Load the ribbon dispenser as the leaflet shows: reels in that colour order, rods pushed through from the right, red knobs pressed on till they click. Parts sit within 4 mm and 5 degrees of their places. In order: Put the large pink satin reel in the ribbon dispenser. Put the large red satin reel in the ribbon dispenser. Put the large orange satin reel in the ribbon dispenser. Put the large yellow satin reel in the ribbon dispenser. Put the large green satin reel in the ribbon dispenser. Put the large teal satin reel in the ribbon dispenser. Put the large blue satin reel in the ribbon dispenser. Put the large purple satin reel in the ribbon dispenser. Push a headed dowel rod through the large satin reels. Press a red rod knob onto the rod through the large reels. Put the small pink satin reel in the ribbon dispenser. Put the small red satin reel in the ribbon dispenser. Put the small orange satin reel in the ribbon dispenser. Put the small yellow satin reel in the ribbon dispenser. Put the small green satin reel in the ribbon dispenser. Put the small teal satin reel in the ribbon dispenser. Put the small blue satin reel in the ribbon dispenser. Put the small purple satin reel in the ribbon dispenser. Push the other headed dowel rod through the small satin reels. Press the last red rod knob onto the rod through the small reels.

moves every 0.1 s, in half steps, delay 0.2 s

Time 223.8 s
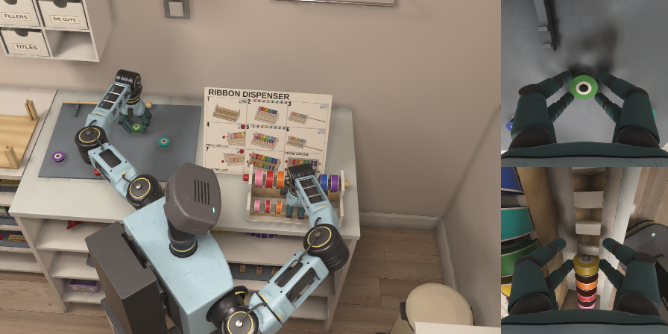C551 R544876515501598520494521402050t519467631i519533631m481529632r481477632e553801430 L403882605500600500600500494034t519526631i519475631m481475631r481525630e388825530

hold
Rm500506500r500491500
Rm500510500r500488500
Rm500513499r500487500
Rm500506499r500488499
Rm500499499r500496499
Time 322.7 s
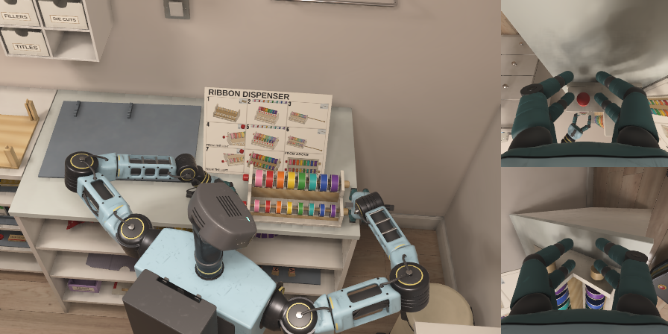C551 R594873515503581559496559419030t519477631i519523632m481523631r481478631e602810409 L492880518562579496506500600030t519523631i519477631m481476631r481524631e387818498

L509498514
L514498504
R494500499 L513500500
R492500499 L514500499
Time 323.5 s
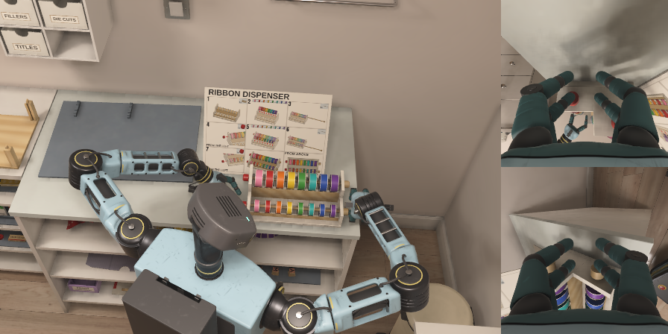C551 R593874515504581559496559419030t519477631i519523632m481523632r481478631e602810409 L494880523561579496507500600030t519523631i519477631m481477631r481524631e390818501

R484500500 Lm500499501
hold
R484500500 L510498500m500498502
R489498499 L503498500
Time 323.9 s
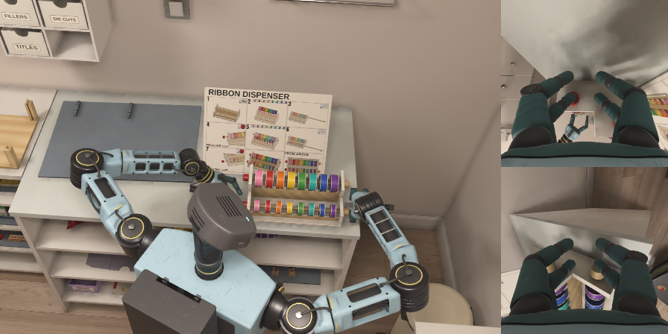C551 R594873515504581558497559419030t519477631i519523632m481523631r481478631e602810409 L494880523561579495507500600030t519523631i519477631m481478630r481524631e390818501

R494498499 L494498499
R497498500m500499500 L486498499m500498502
R502498499 L481500495m500498502
L480500485m500498501
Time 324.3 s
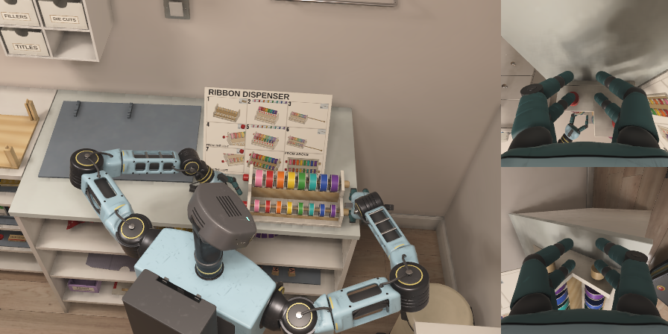C551 R593874515504581559497559419030t519477631i519523632m481523631r481478631e602810409 L494880523561579495507500600030t519523631i519477631m481478631r481524631e390818501

Rm500499500 L483502473m500500499
L491502466m500501499
L499502467
L513500474e508492506
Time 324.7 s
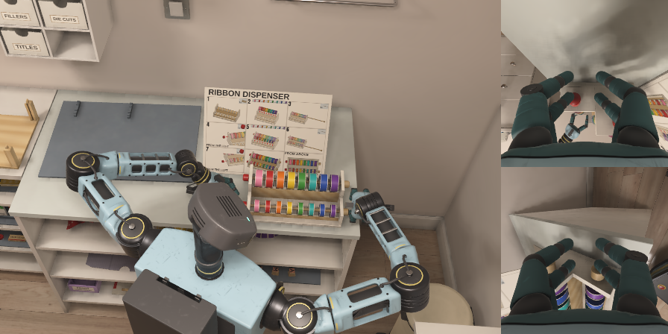C551 R594874515503581559496559419030t519477631i519523632m481523631r481478631e602810409 L492880521562579496506500600030t519523631i519477631m481476632r481524631e387819499

L523500484e518490516
L531498490e530486524
Rm500499500 L532498495
Rm500499500 L523498497
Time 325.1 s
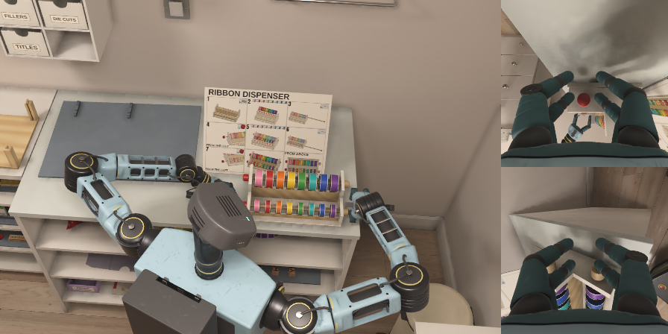C551 R594873515503581559496559419030t519477631i519523632m481523631r481478631e602810409 L492880518562579496506500600030t519523631i519477631m481476631r481524631e387818499

hold
hold
hold
hold
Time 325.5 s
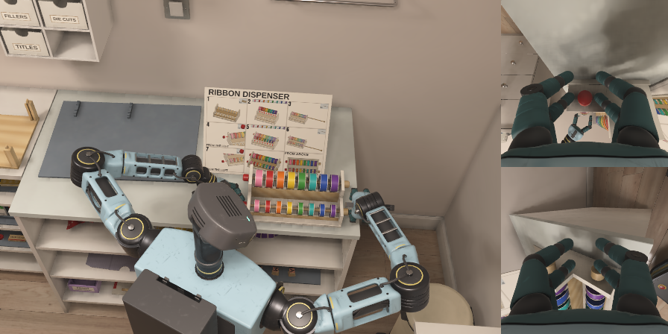C551 R594874515503581559496559419030t519477631i519523632m481522631r481478631e602810409 L497880517561579496506500600030t519523631i519477631m481476631r481524631e391817502

Lm500509500r500491500
hold
Lm500509500r500491500
Lm500509499r500491500
Lm500510498
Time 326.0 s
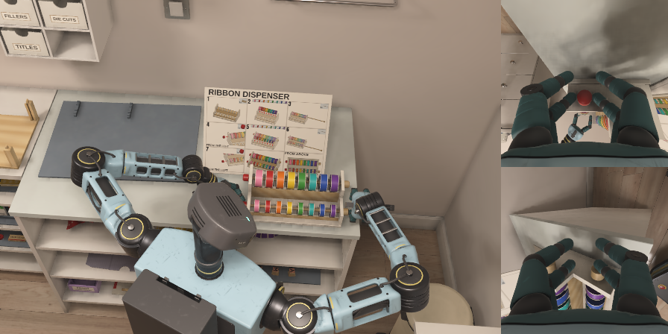C551 R594873515503581559496559419030t519477631i519523632m481522631r481478631e602810409 L497880517562579496506500600030t519523631i519477631m481481631r481519631e391817502

Lm500511498r500490499
Lr500488498
hold
hold
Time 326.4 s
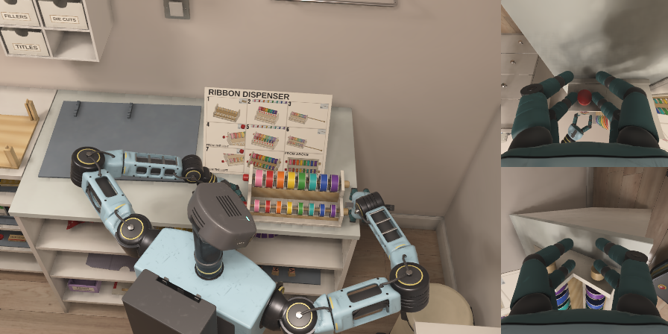C551 R594873515503581559496559419030t519477631i519523632m481522631r481478631e602810409 L497880517562579496506500600030t519523631i519477631m481483633r481518633e391817502

L499502498
L497502497
L496502498
Rm500501500 L494502499
hold
L496500498
hold
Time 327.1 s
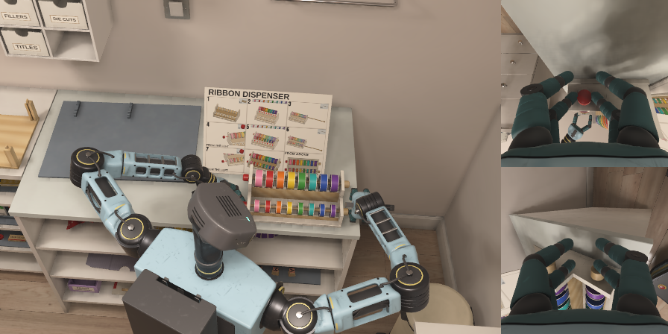C551 R594873515503581559496559419030t519477631i519523632m481522631r481478631e602810409 L497880517562578496506500600030t519523631i519477631m481482633r481518634e390817501

hold
Rt500489500i500511500m500513500r500488500 Lm500505499r500494499
Rt500477500i500522500m500528499r500477500 Lm500499500r500499500
Rm500531498 Lt500502500i500498500m500498500r500502500
Rm500520498 Lt500505500i500495500m500496499r500504499
Rm500504499 L499500498t500511500i500489500m500485498r500515497
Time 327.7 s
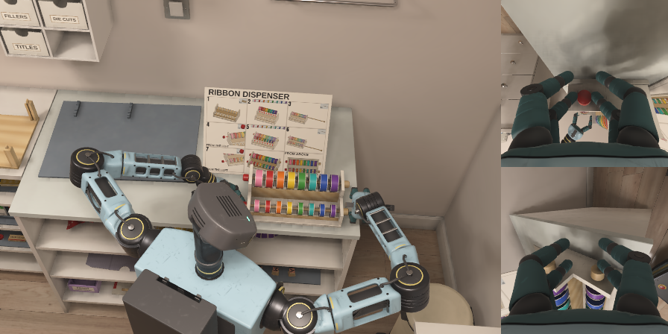C551 R594873515503581559496559419048t519467632i519531632m481533631r481469632e602810409 L496880517562579496506500600030t519523631i519477631m481482634r481518634e390817501

Rm500496501 Lt500521500i500478500m500475497r500526496
Lt500520500i500479500m500476498r500525497
Lt500511500i500487500m500485499r500516499
hold
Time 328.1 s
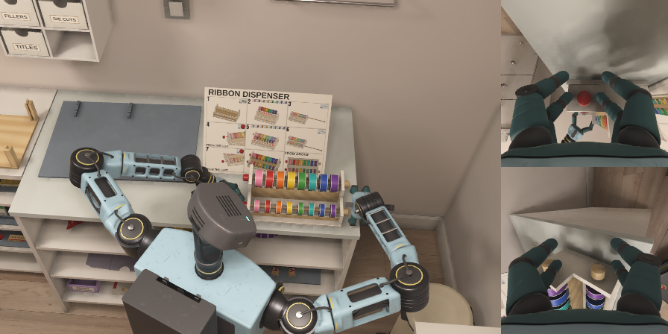C551 R594873515503581559496559419074t519455631i519544632m481549630r481455631e602810409 L496880517562579496506500600051t519535631i519467631m481469632r481531633e390817501

Rm500499500 Lr500502500
hold
R502500499
hold
L500498497
R502498499
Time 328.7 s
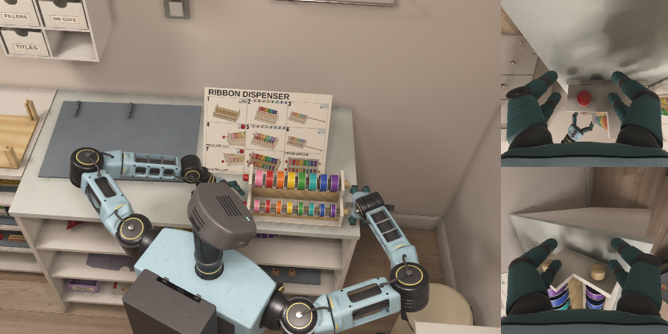C551 R594873515503581559496559419074t519454631i519545632m481546631r481455631e602810409 L496880517562579496506500600075t519546631i519455631m481454631r481546631e390817501

L503498497
R505498496 L502500499
R510498497 L499500498
R519492498 L489500499
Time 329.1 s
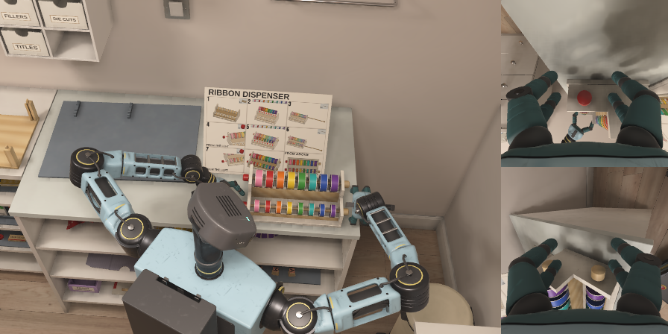C551 R594874515503581559496559419074t519454631i519545632m481546631r481455631e602810409 L496880517562579496506500600075t519546631i519455631m481454631r481546631e390817501

R531482500 L479498499
R542460504 L467490504
R554434510 L455474511
R560412513 L448450522
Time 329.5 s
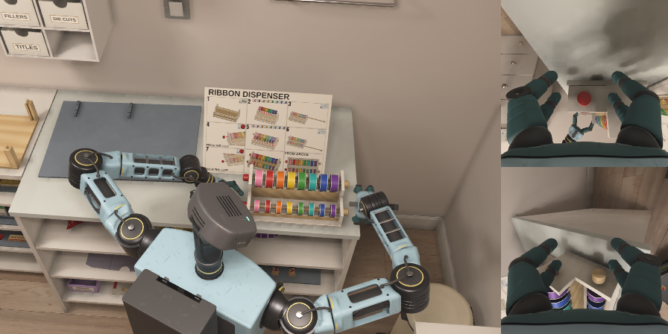C551 R598872515503581559496559419074t519454631i519545632m481546631r481455631e603810408 L495880517562579496506500600075t519546631i519455631m481454631r481546631e389817501

R561400515 L446424531
R553406514 L446404539
R543424511 L447394543
R528448508 L455400539
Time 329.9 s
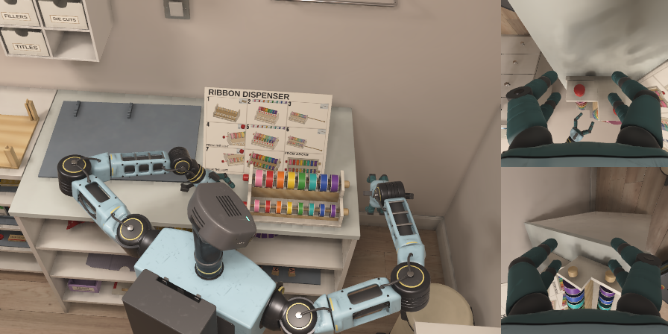C551 R607859517503581558496558419074t519454631i519545632m481546631r481455631e602808408 L487872521562579497506500600075t519546631i519455631m481454631r481546631e383818495

R515470503 L464420532
L478444521
L488468510
hold
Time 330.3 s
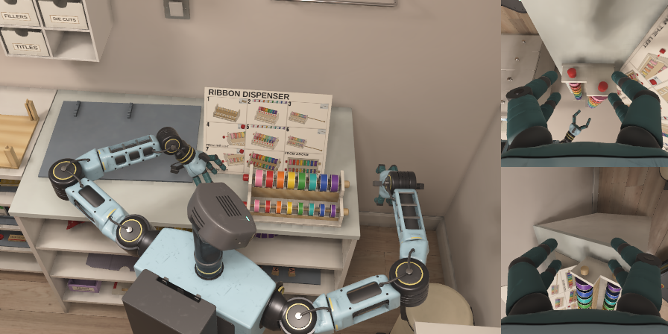C551 R611851519503581558496558419074t519454631i519545632m481546631r481455631e602806410 L480858527562579496506500600075t519546631i519455631m481454631r481546631e380817491

hold
hold
hold
hold
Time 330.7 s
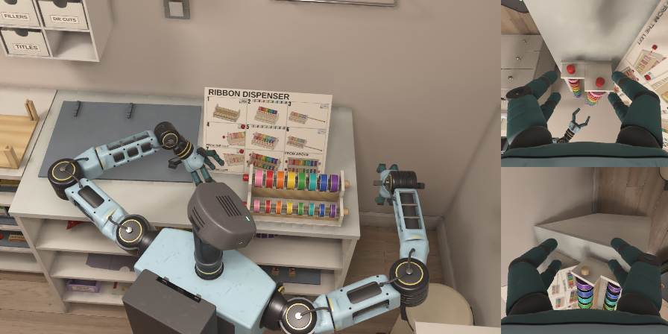C551 R612851519503581559496559419074t519454631i519545632m481546631r481455631e601806410 L479855528562579496506500600075t519546631i519455631m481454631r481546631e379817491

hold
hold
hold
hold
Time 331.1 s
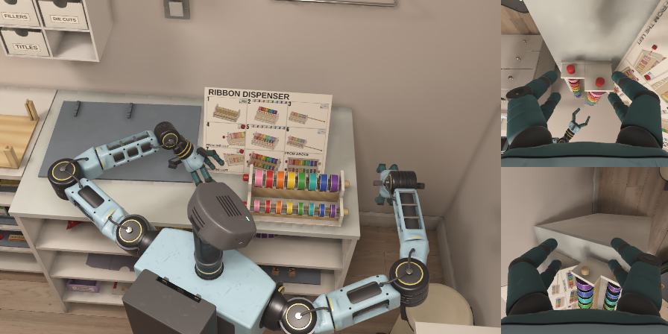C551 R612851519503581559496559419074t519454631i519545632m481546631r481455631e601806410 L479855528562579496506500600075t519546631i519455631m481454631r481546631e379817491

hold
hold
hold
hold
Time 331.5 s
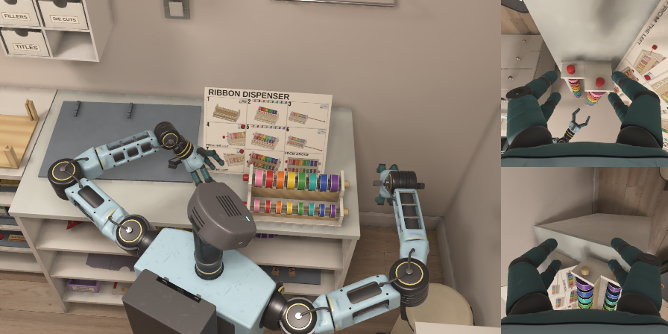C551 R612851519503581559496559419074t519454631i519545632m481546631r481455631e601806410 L479855528562579496506500600075t519546631i519455631m481454631r481546631e379817491

done
